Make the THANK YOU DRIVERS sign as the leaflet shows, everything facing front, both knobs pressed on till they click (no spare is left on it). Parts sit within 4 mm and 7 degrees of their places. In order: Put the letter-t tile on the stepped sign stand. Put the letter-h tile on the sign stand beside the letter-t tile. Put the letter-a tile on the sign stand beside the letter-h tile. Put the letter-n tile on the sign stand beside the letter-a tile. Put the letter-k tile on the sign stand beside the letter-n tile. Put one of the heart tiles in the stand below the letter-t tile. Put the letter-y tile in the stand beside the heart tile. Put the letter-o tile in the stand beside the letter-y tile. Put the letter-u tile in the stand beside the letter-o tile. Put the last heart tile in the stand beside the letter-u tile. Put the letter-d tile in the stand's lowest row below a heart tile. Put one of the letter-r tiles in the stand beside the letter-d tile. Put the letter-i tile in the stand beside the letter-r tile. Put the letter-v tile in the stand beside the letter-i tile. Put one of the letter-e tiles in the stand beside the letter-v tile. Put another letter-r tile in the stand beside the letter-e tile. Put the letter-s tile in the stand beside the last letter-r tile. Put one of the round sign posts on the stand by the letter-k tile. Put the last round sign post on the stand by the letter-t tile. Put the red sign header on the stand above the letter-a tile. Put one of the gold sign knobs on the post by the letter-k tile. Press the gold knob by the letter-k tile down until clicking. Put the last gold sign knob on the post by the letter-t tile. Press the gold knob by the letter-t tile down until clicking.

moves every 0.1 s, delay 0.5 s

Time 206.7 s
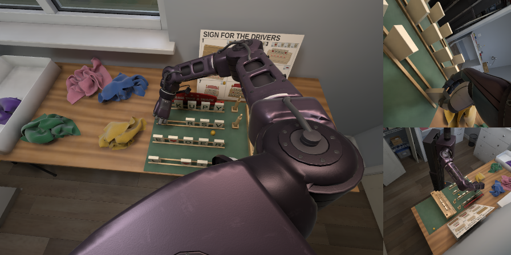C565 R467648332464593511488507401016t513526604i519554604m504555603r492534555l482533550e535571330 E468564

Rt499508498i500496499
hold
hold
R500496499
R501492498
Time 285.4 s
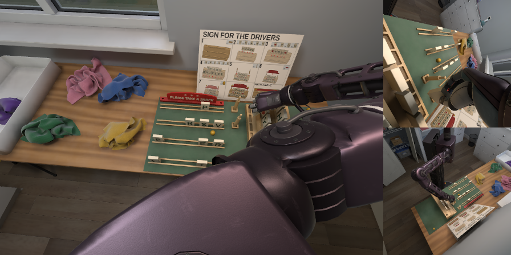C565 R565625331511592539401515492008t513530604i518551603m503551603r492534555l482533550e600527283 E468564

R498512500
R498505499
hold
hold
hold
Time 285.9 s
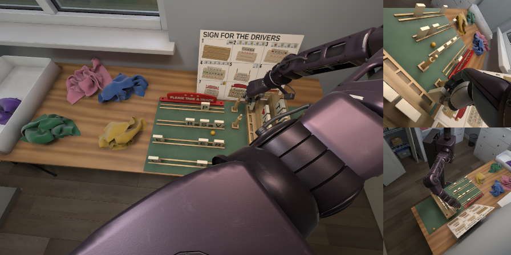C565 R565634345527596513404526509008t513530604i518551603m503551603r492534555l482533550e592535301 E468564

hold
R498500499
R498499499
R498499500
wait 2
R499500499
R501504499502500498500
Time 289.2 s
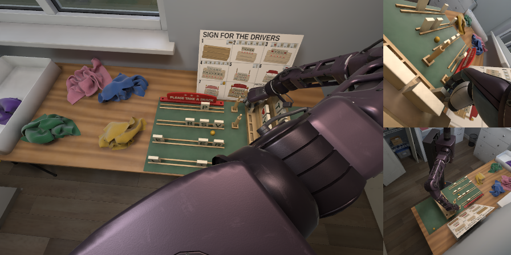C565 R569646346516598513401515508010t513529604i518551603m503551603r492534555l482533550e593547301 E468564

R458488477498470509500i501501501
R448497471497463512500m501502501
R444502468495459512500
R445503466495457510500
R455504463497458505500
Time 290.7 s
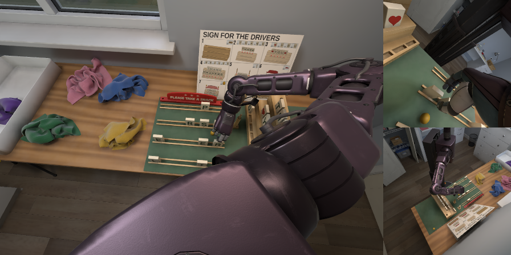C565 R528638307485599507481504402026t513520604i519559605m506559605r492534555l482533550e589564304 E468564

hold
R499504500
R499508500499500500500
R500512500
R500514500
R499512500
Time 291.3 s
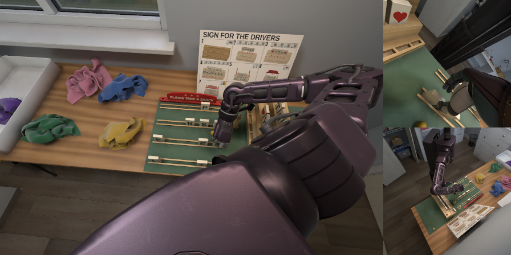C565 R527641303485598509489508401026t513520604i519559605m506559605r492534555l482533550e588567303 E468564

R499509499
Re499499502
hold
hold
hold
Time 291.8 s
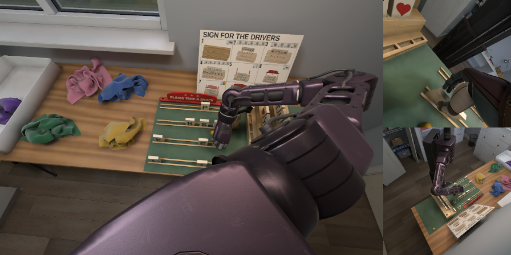C565 R527647304485599508489506401026t513520604i519559605m506559605r492534555l482533550e587570303 E468564

Rt500502501i499498500m499498500
Rt500505500i499496499m499496499
Rt500506500
Rt500507499i500496499m499496498
Rt501507499i500496499m499496498
Rt501506499i500496499m499496498
Rt501506499i500496499m499496498
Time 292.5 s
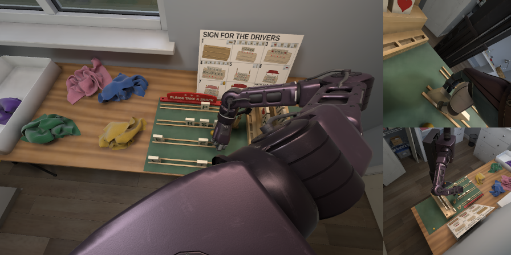C565 R527648304485599508489507401026t513520604i519558605m505559605r492534555l482533550e587571304 E468564

Rt501506499i500496499m500496498
Rt500507498m500496498
Rt500508498
Rt499508498m500496498
hold
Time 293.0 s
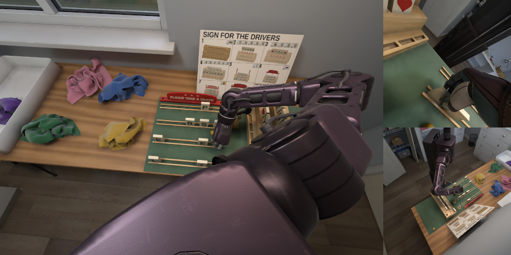C565 R527648304485599508489507401011t513529604i519552603m504552602r492534555l482533550e587571304 E468564

hold
R499496500
R500491500
R503485501499502501500
R509479502497505503500
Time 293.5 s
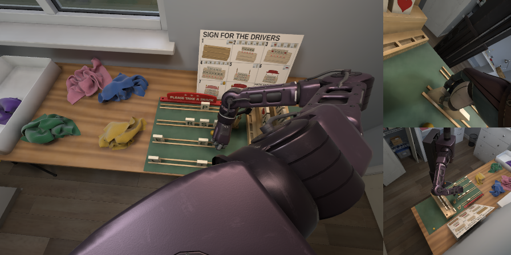C565 R527648304485599508489507401009t513530604i519551603m503551602r492534555l482533550e587571304 E468564

R522476505494511506500
R535476508491518509500
R546478512489524513500
R553481516490528516500
R550484520495532514500
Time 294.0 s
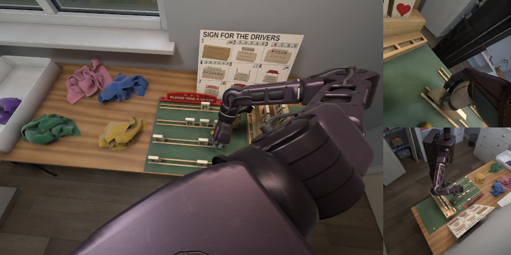C565 R528646304485599508489506401008t513530604i519551603m503551601r492534555l482533550e588568304 E468564

R541488522500534508500
R528492523503537497500
R516496524503538488500
R507498526502539482500
R502501527500540479500
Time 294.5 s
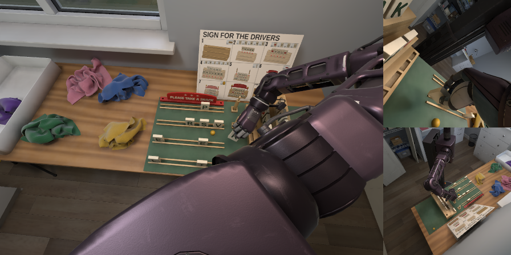C565 R547633308467594501456486411008t513530604i519551603m503551601r492534555l482533550e594541300 E468564

R500504527497537479500
R499508525495533481500
R499513519496525486500
R498516513497516491500
R498514507498508495500
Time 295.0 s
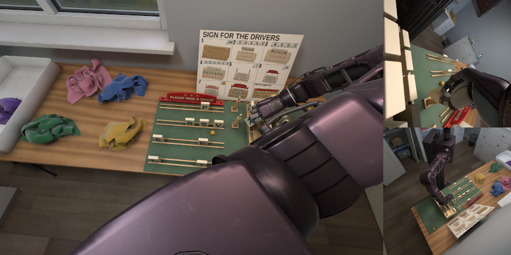C565 R562629321479595522413492451008t513530604i519551603m503551601r492534555l482533550e594528296 E468564

R499510502499503498500
R499505499
R499501499501500500500
hold
hold
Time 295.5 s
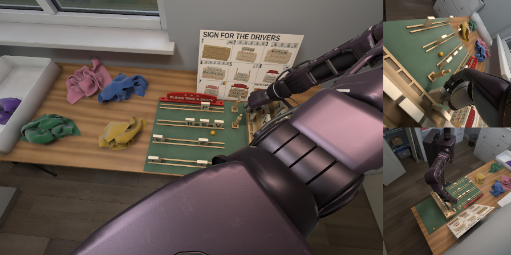C565 R564635333524596515403523507008t513530604i519551603m503551601r492534555l482533550e588526304 E468564

R500504500500500499500
R501508501501500497500
R502509501501500495500
R502508500501500495500
R501506500
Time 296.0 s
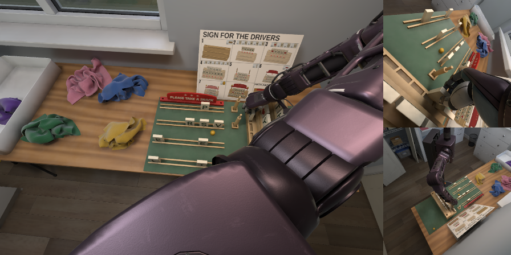C565 R564638334527595513404525510008t513530604i519551603m503551601r492534555l482533550e587528305 E468564

R499504500
R498502499
R497501498
R498501498500500501500
R500501499499500504500
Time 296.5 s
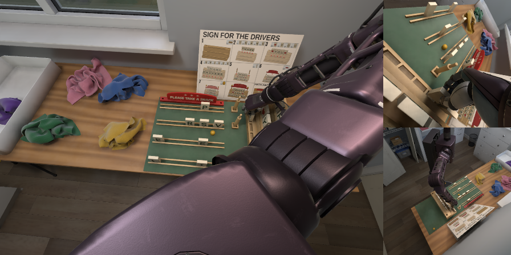C565 R565641334531594514405530510008t513530604i519551603m503551601r492534555l482533550e586530307 E468564

R504502500498500508500
R506503502497500511500
R506506502496500510500
R504508501497500506500
hold
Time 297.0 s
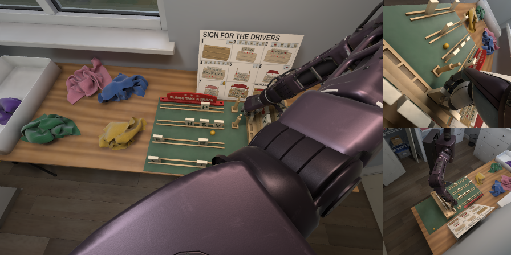C565 R565643334532594514405531510008t512530604i519551603m503551601r492534555l482533550e586532308 E468564

R499501500500500501500
R499499500
hold
Rt500506498i500498499m500497499
Rt500502500i500499500m500499500
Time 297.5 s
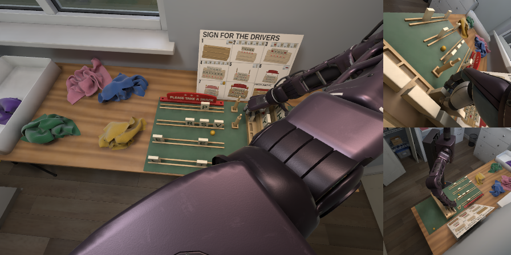C565 R567645334518598510402517509008t512530604i519551603m503551601r492534555l482533550e590538304 E468564

Rt500499500i500501500m500501500
R499496499t500497500i500503500m500503500
R499490499t500496499i500505500m500505500
R499481499
R498472499t500493500i500502501m501502502
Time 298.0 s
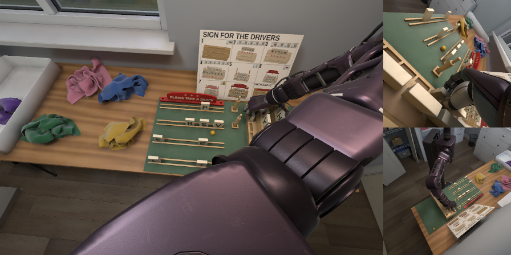C565 R567646335517598510402516509008t512530604i519551603m503551601r492534555l482533550e590538304 E468564

R493467497501498503500m501501503
R485465495502494507500t501495501i501501502m502501503
R473472490504488514500t501498500i501502501m501502501
R461482485505483520500m501502501
R449493482504478527500
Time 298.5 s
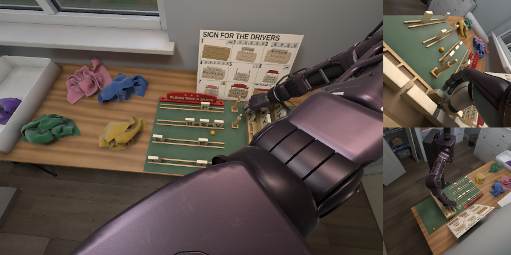C565 R567641334517598510402516509017t512526604i519556603m503555601r492534555l482533550e590534304 E468564

R440500480503473531500
R438504481502471532500
R439505480499470530500
R447506476498470520500
R455508471499471510500
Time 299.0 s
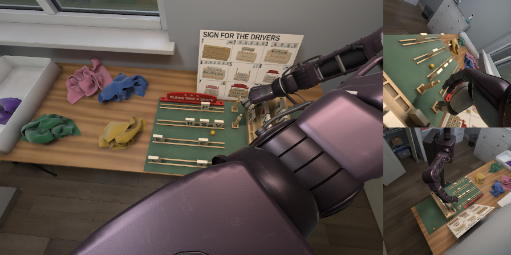C565 R556626331497599516400497494025t512520604i520558605m505558605r492534555l482533550e591525299 E468564

R467509466502473498500
R477510461506473488500
R484511458511474482500
R488512457515474480500
R489513456518474482500
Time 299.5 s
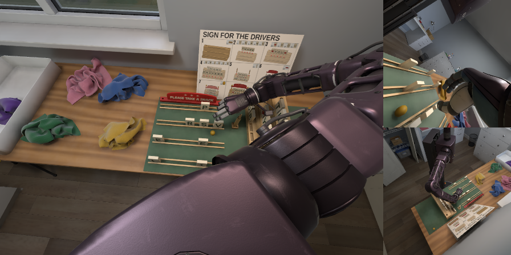C565 R524627319443582500430452447026t512520604i520558605m505558605r492534555l482533550e593553301 E468564

R489513458519475484500e481525510
R491513465518479488500e480526509
R493512474515483492500
R496510483510489496500
R497507491505494498500
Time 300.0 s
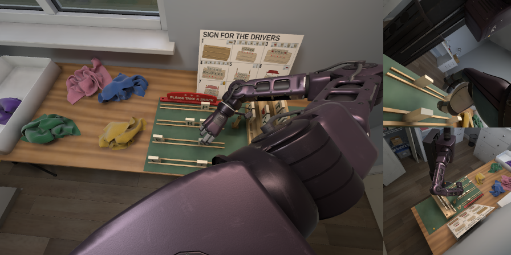C565 R512634299465593488457472414026t513520604i520558605m505558605r492534555l482533550e588566304 E468564

R499504496
hold
hold
hold
hold
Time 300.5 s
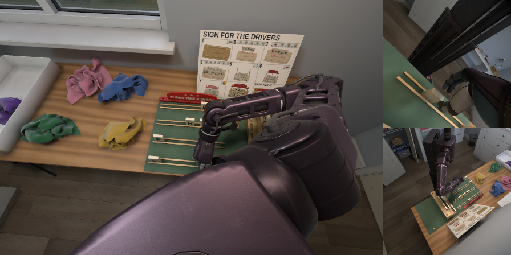C565 R509640284484599506486503401026t513520604i520558605m505558605r492534555l482533550e579579308 E468564

hold
hold
R500501499
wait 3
R499503500501500500500
R499507500
R499511499
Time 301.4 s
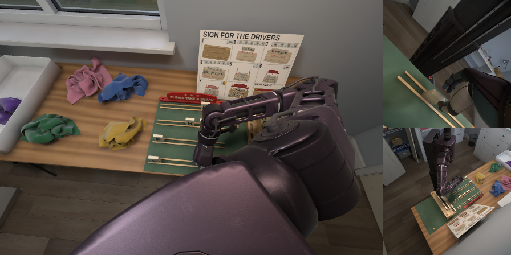C565 R509641282485599508489506401026t513520604i520558605m505558605r492534555l482533550e578580308 E468564

R500513499
R500512500501500500500
R499508500
R499504499
hold
hold
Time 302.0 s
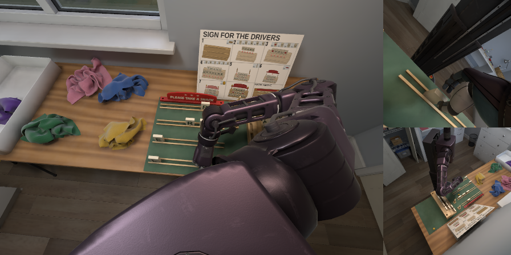C565 R509644282485599508489507401026t513520604i520558605m505558605r492534555l482533550e578582307 E468564

hold
Rt499502501i499498500m499498500
Rt500505500i499496499m499496499
Rt500506500i499496499
Rt501507499i499496499m499496498
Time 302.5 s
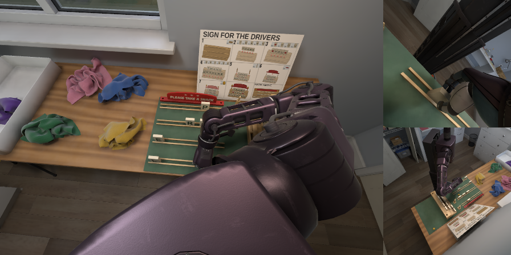C565 R509648282485598509489508401026t513520604i520558605m505558605r492534555l482533550e578583306 E468564

Rt501507499i499496499m499496498
Rt501507499i500496499m499496498
Rt501506499i500496499m500496498
Rt501507498i500496498m500496498
Rt500508498
Rm500496498
Rt499508498
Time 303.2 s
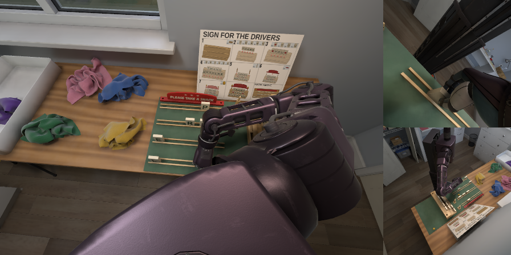C565 R509648282485598509489508401013t513528604i518553604m504553603r492534555l482533550e578583306 E468564

hold
R499499499
R499496500
R499492500
R500486499498501501500
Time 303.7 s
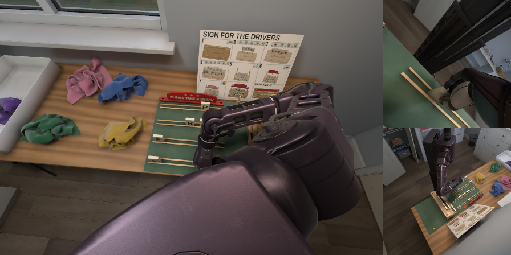C565 R509648282485598509489508401009t513530604i519551603m503551602r492534555l482533550e578583306 E468564

R502481498496502502500
R506479497491504505500
R510480495485507510500
R516484494480510515500
R520489495479512518500
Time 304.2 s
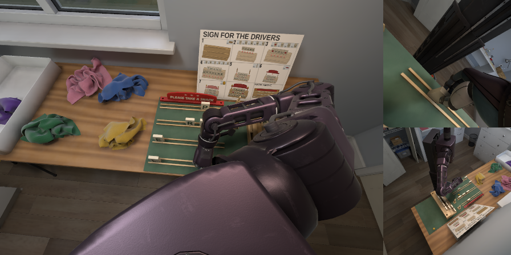C565 R509646282485598509489508401008t513530604i519551603m503551602r492534555l482533550e578582307 E468564

R523493500484516517500
R526495508490521512500
R531497519499528503500
R535498529505533494500
R539499537508537486500
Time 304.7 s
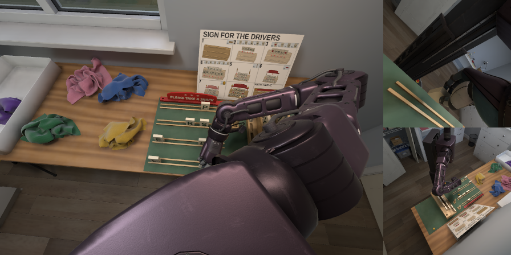C565 R514636280471595491480485403008t513530604i519551603m503551602r492534555l482533550e587569304 E468564

R539500541508539481500
R540500543506539478500
R539500544503539477500
R538500545500538477500
R534502543498535479500
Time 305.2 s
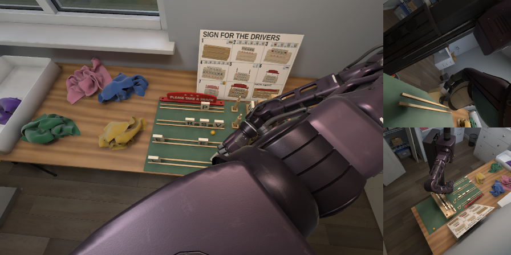C565 R528633287454589498445470422008t513530604i519551603m503551602r492534555l482533550e594546300 E468564

R527504535498529483500
R519506527498522488500
R510506516498513493500
R503506508499506497500
R500503503500502499500
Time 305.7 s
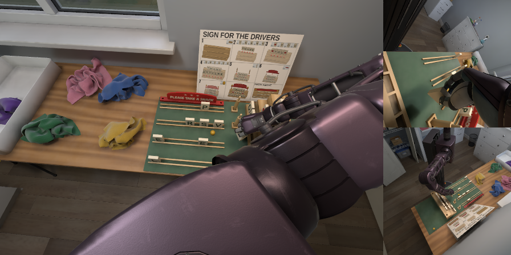C565 R552634310502597522403507477008t513530604i519551603m503551602r492534555l482533550e594528295 E468564

hold
hold
hold
hold
hold
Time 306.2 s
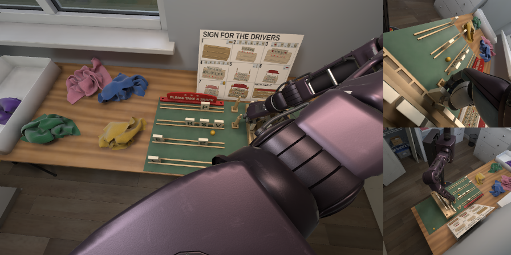C565 R563637322527595513404526510008t513530604i519551603m503551602r492534555l482533550e591527300 E468564

R498500499
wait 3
R501503500501500497500
R502507501502500495500
R503509501502500495500
R503509501503500495500
R501507500
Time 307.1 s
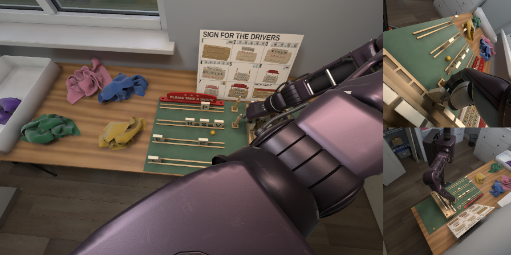C565 R563637322527595513404526510008t513530604i519551603m503551602r492534555l482533550e591527300 E468564

R499504499
R498502499
R497501499
R498501498500500501500
R500501498499500504500
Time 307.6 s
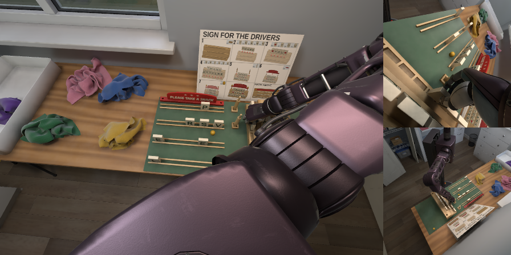C565 R565641323534592517406533511008t513530604i519551603m503551602r492534555l482533550e591530301 E468564

R503502501498500508500
R506503502496500511500
R506505502496500509500
R504507502497500506500
R501504501
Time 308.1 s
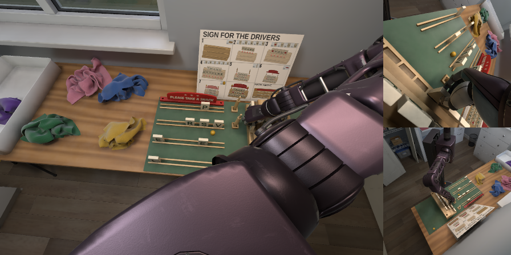C565 R564642322533593517406532511008t513530604i519551603m503551602r492534555l482533550e592532300 E468564

hold
hold
Rt500506498i500498499m500497499
Rt500502500i500499500m500499500
R499496500t500499500i500501500m500501500
